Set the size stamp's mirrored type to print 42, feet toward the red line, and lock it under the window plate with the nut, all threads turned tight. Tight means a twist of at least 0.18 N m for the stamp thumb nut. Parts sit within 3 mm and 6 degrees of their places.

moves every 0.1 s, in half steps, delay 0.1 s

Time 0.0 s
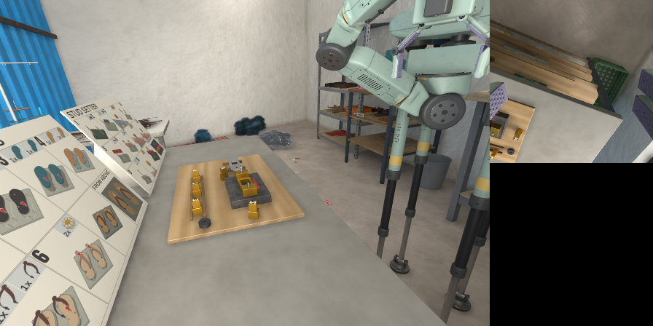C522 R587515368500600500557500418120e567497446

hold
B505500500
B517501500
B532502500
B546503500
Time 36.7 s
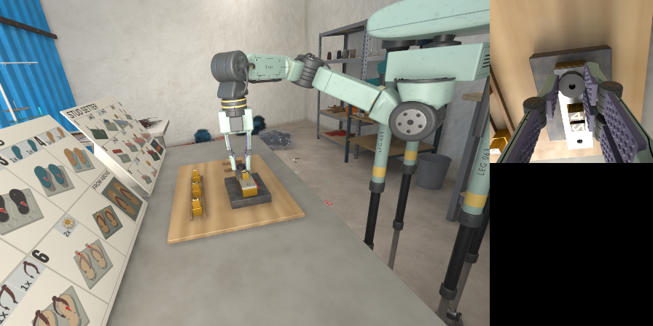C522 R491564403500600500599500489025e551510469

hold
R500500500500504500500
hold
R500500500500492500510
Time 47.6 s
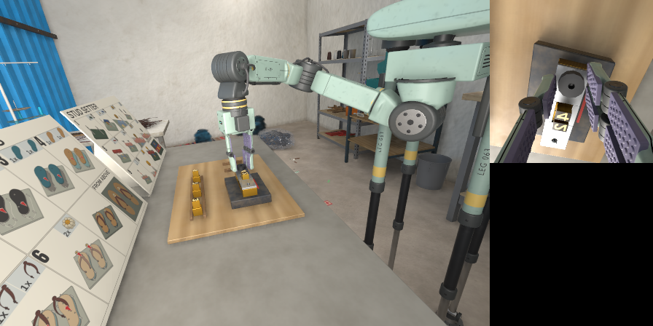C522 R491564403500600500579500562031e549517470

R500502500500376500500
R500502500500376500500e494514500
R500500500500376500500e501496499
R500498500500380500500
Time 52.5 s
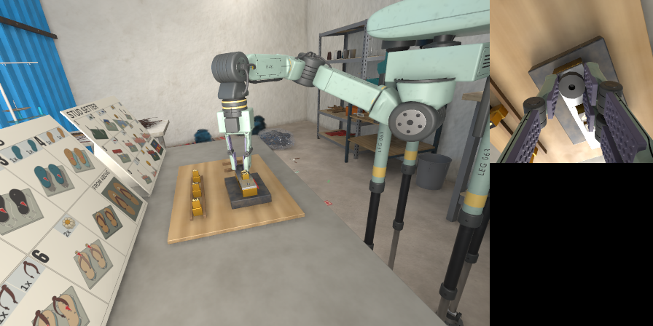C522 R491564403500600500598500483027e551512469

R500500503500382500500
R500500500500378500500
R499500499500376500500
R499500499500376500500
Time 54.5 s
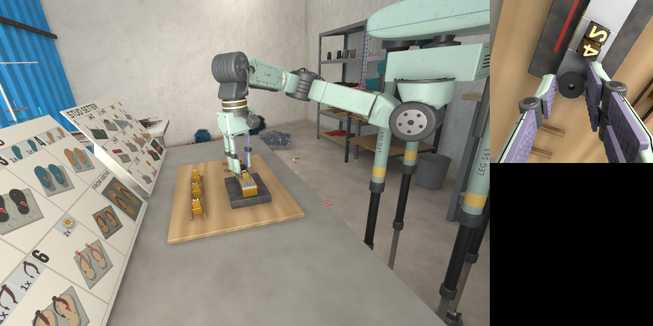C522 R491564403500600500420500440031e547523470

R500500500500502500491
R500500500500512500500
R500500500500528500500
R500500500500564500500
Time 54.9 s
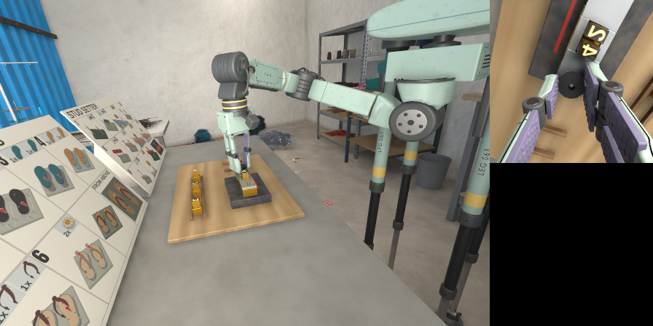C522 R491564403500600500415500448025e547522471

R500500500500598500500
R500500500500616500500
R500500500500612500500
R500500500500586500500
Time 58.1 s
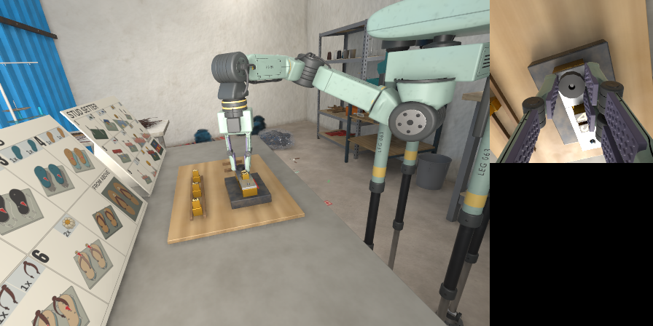C522 R491564403500600500599500511031e551513469

R500500500500378500500
R501500499500378500500e487536504
R501500499500376500500
R500502500500378500500
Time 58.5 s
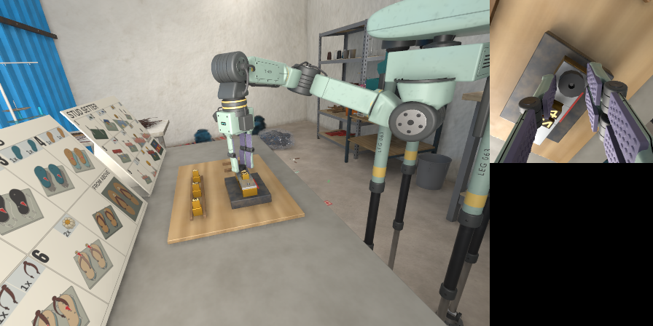C522 R491564403500600500554500584031e548520470

R500502500500376500500e497506500
R500500500500376500500
R500498500500380500500
R500500500500380500500e503494500
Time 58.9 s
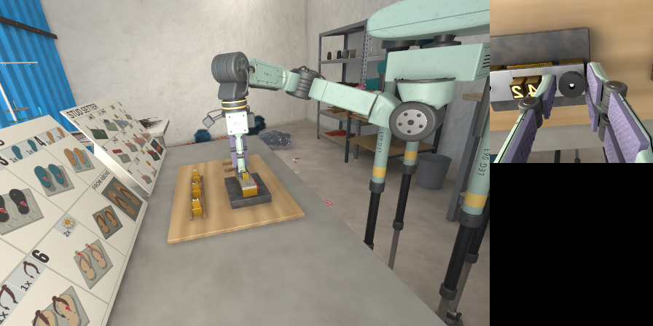C522 R491564403500600500468500595031e547523470

R500502500500378500500
R501500501500378500500e503494500
R500500500500378500500e503494500
R499500501500378500500
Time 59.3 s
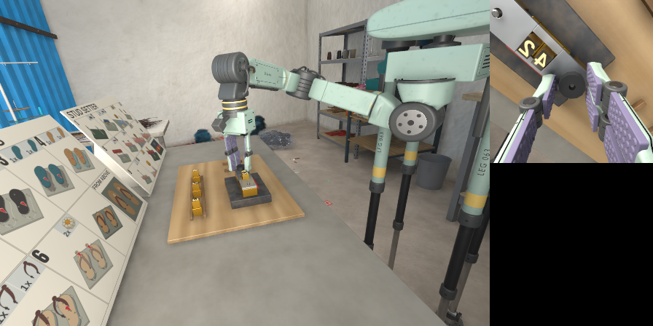C522 R491564403500600500406500535031e548521470

R500500500500376500500e500500500
R500500500500378500500e501492499
R501498501500388500500
R500500500500428500500
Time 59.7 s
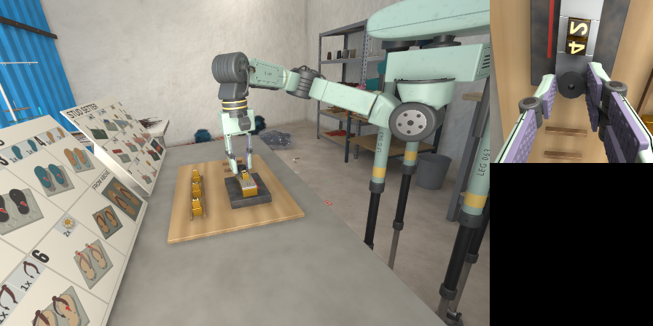C522 R491564403500600500413500451031e548522471

hold
hold
R500500500500500500500
hold
hold
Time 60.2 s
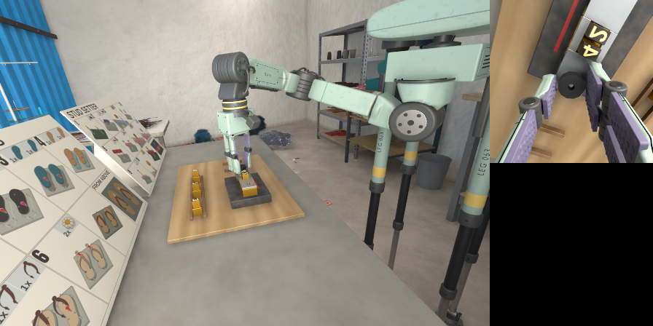C522 R491564403500600500420500440031e547523471

R500500500500512500491
R500500500500528500500
R500500500500564500500
R500500500500598500500
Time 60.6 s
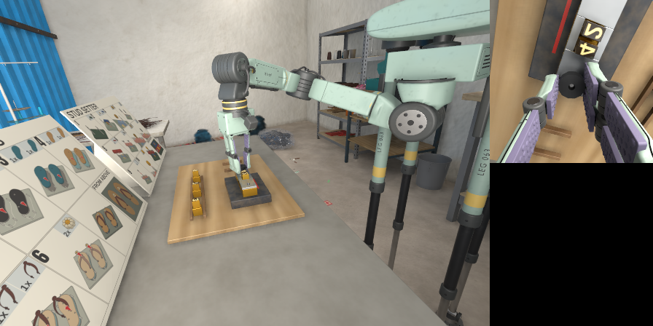C522 R491564403500600500408500460025e548521470

R500500500500616500500
R500500500500618500500
R500500500500618500500
R500500500500622500500
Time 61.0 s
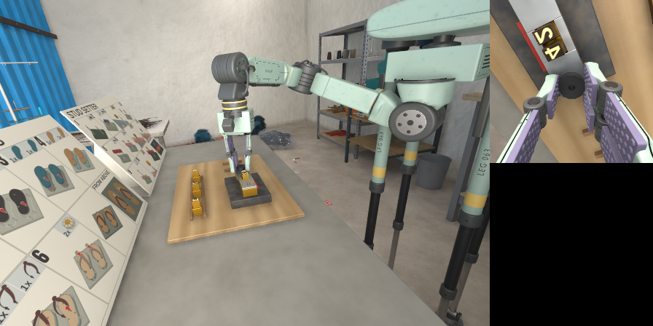C522 R491564402500600500410500544025e550515470

R500500500500618500500e506484497
R500500500500612500500e501494499
R500500500500586500500
R500500500501558499500e501494499
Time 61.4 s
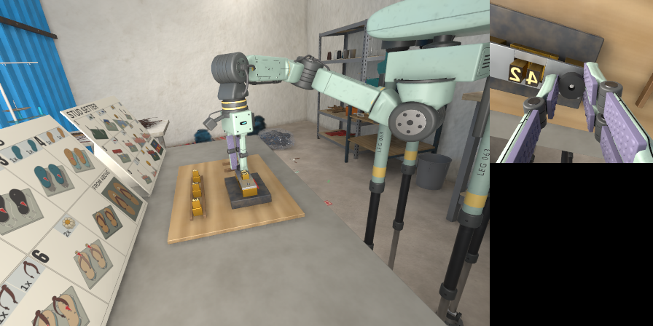C522 R491564403500600500461500592025e551513470

R500500500501542499500e494510500
R501500501500538500500e494516503
R503500500500540500500
R501500499500544500500
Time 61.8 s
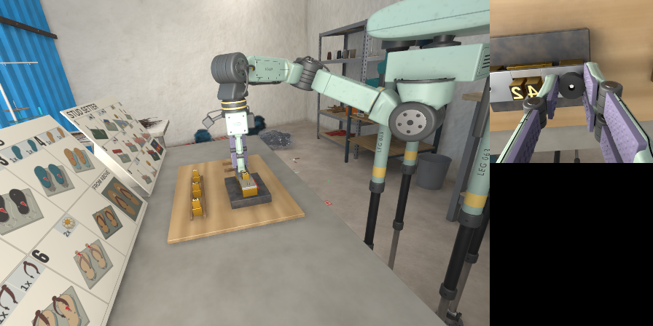C522 R491564403500600500492500600025e550514470

R501500499500570500500e501496499
R500500500500600500500e497504500
R500500500500616500500e501494499
R501500499500620500500e497504500
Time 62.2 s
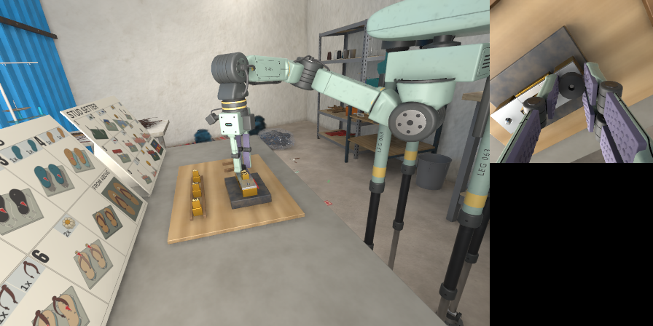C522 R491564403500600500558500581025e551512470

R501500499500618500500
R501500499500618500500e497504500
R501500499500620500500e499500499
R501500499499610499500
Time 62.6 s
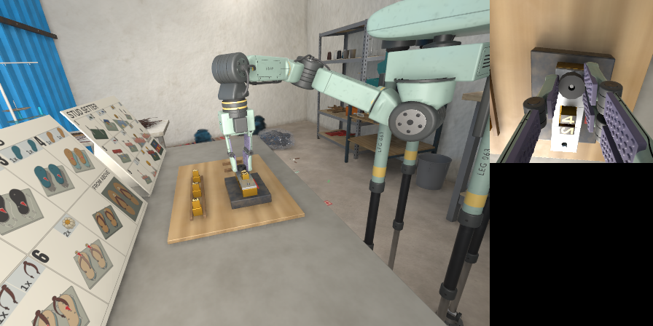C522 R491565403500600501600500509025e551513470

R500500497500572500500
R499500499500528500500
hold
hold
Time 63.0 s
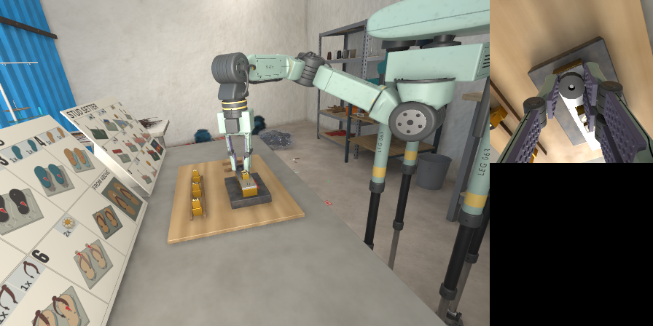C522 R491565403500600501597500476025e552510469

R500500497499450499506
R500498497499400499500
R500500497500376500500
R500500500500378500500
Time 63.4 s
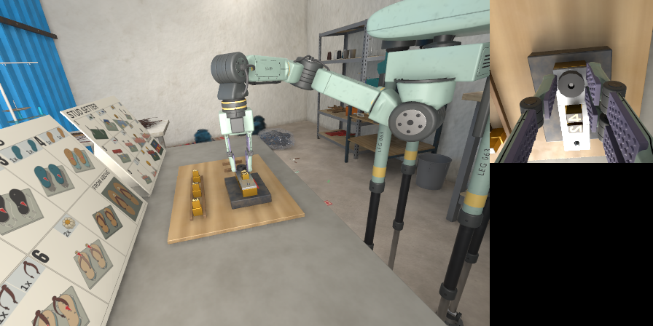C522 R491564402500600500594500533031e550515470

R500500500500378500500e486542505
R500500500500380500500
R500502500500378500500
R500500500500378500500e500502500
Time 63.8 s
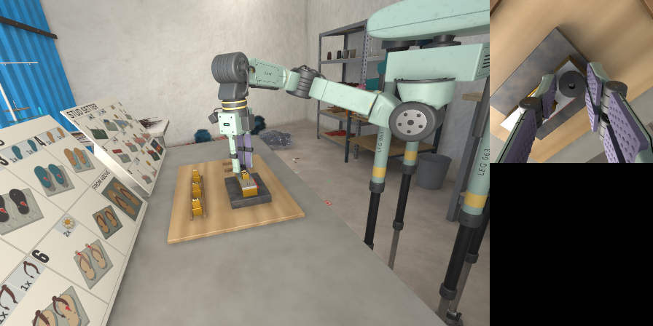C522 R491564402500600500535500594031e547522470

R500500500500376500500
R501500501500378500500e500500500
R500500500499376499500e503492500
R500500500500378500500
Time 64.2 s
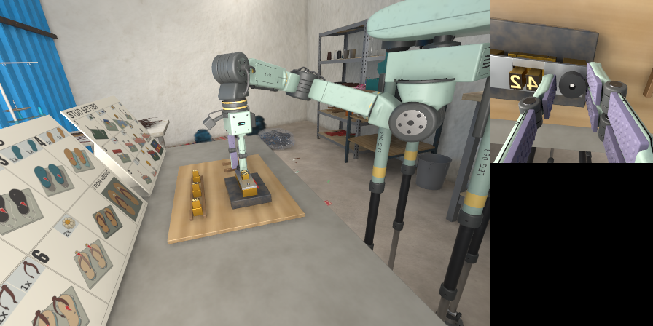C522 R491564402500600500447500585031e548521470

R500500500500380500500e500500500
R500500500500376500500e500498500
R500500503500380500500
R501500501500380500500e500500500
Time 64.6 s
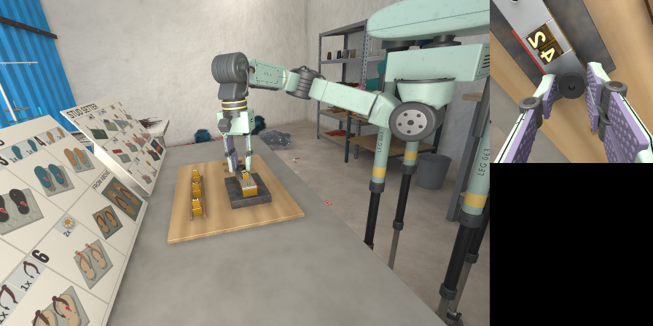C522 R491564403500600500401500512031e547522471

R500500500500380500500e501492499
R500498500500386500500
R500500500500428500500
R500502500500470500500
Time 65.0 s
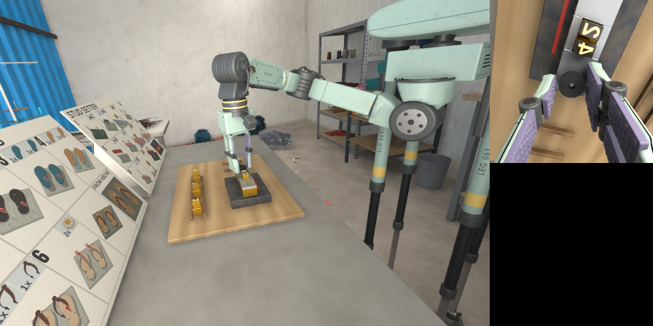C522 R491564403500600500418500442031e547523471

hold
hold
R500500500500512500484
R500500500500528500500
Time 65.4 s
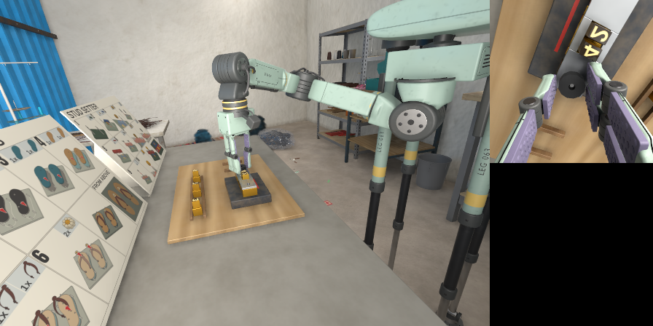C522 R491564403500600500418500443029e547523471

R500500500500554500500
R500500500500578500500
R500500500500590500500
R500500500500594500500
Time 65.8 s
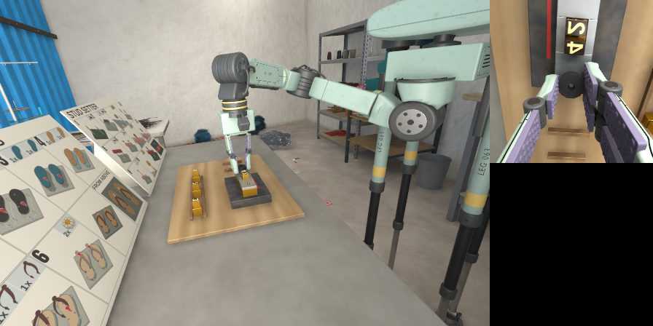C522 R491564403500600500401500489025e548520471

R500500500500594500500
R500500500500594500500
R500500500500594500500
R500500500500594500500
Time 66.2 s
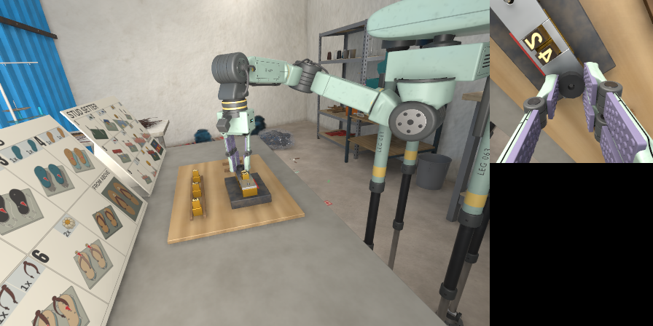C522 R491564403500600500412500547024e550516470

R500500500500580500500e504488496
R500500500500566500500e497506500
R500500500500562500500
R500500500500562500500
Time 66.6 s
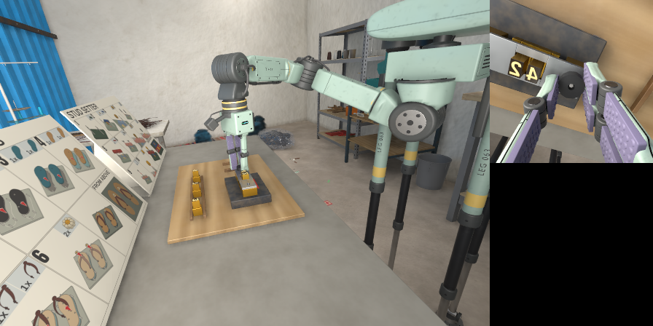C522 R491565403500600500456500590024e551513470

R500500500500560500500e503490497
R500500500500560500500e496510501
R500500500500560500500
R500500500500558500500e500496497
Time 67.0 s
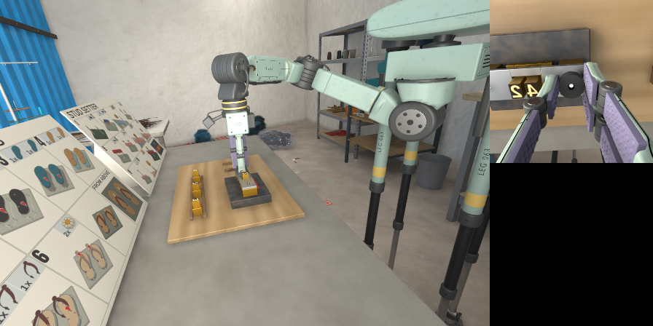C522 R491565403500600500497500600024e551513470

R500500500500546500500
R500500500500498500500
hold
hold
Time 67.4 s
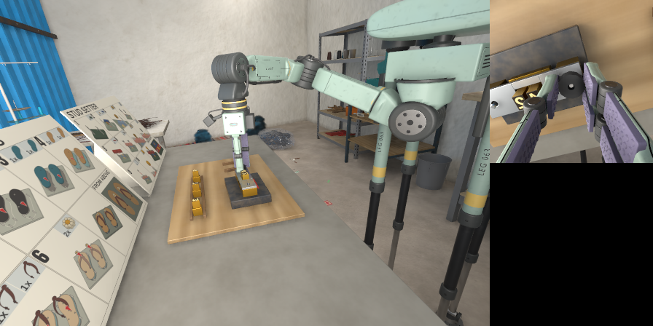C522 R491565403500600500508500600025e551513470

hold
hold
R500500500500518500500
R500500500500538500500
R500500500500550500500e497506500
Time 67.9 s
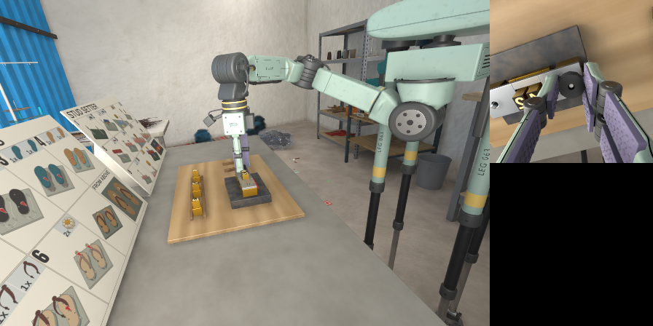C522 R491565403500600500520500598024e551512469

R500500500500548500500e494516503
R500500500500532500500
hold
hold
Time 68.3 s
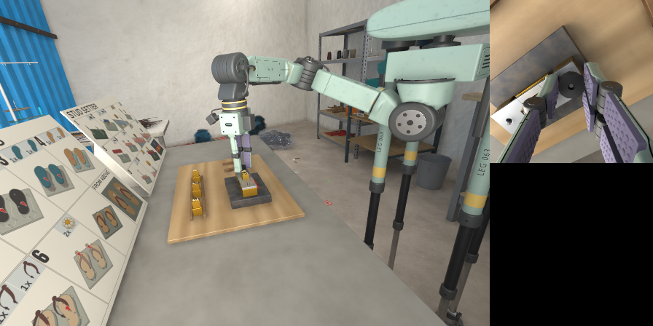C522 R491565403500600500541500591025e550514470

R500500500500502500540
R500500500500502500540
R500500500500502500540
R500500500500502500540
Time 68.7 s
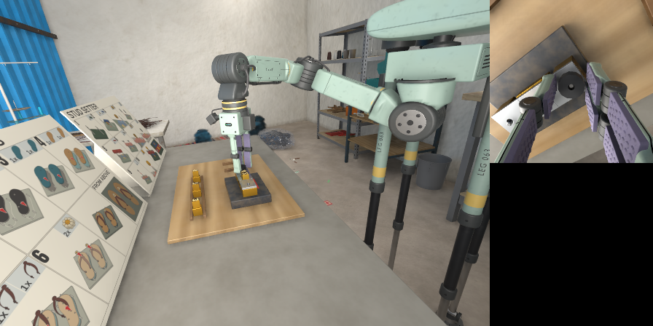C522 R491565403500600500542500591038e551514470

R500500500500500500534
R500500500500500500500
hold
hold
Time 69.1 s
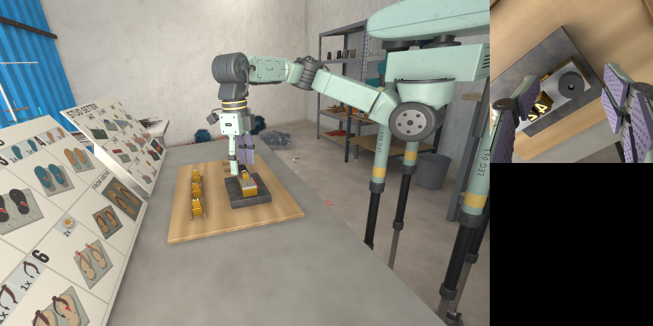C522 R491565403500600500542500591069e551513470

hold
R500498500
R500492500
R500474500
R501454499
